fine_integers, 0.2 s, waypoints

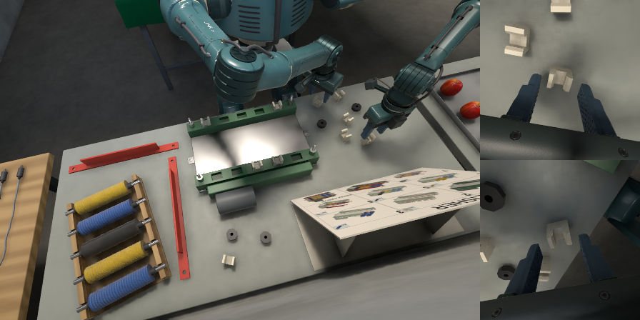R 196 158 880, -14 21 -97, -83 -55 0, 46. L 383 258 876, 0 0 -100, -10 100 0, 46. Base. Camera 690 -198 1491, -46 5 -89, 23 97 -7
19629,15809,87982,-26513,14193,3400,4610,38330,25808,87591,-1519,31341,39,4615,0,0,0

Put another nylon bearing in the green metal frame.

19384,16210,86014,-26582,14072,3404,4610,38432,25813,85641,-1368,31331,15,4615,72,68,5
